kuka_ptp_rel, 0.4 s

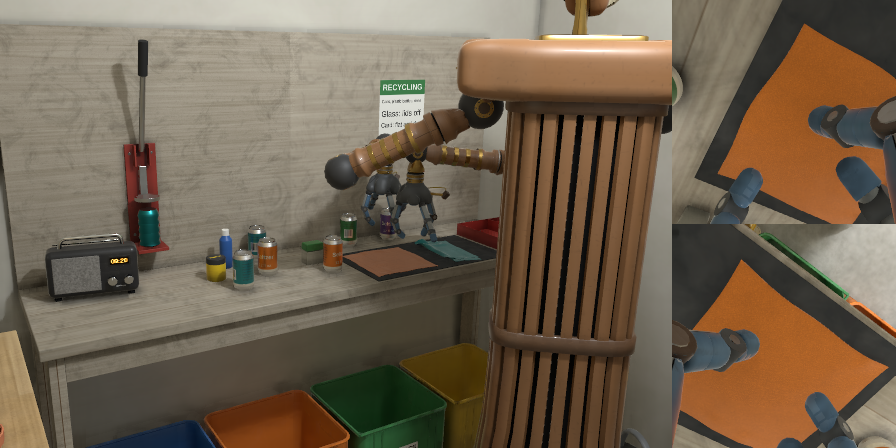R joints -35 62 -72 73 58 -97 -19, 340 434 126, 0 -1 -100, -51 86 -1, 60, tips 0 -40 179, 146 0 157, 0 40 179, -146 0 158. L joints 97 63 -95 115 63 -97 133, 483 554 125, 0 0 -100, 42 -91 0, 59, tips 0 40 179, 146 0 157, 0 -39 179, -146 0 158. Torso joints 515. Base. Camera -1853 335 739, 95 16 -26, 17 -99 1

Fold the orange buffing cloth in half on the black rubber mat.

R: PTP_REL {A1 -4.04, A2 -0.95, A3 -0.41, A4 -6.03, A5 -1.07, A6 4.12, A7 -0.87}
R: GRIP(59.6)
L: PTP_REL {A1 3.20, A2 -1.24, A3 -3.45, A4 -2.38, A5 -2.57, A6 3.15, A7 -4.28}
L: GRIP(59.3)
SET_torso({t1 1.0})
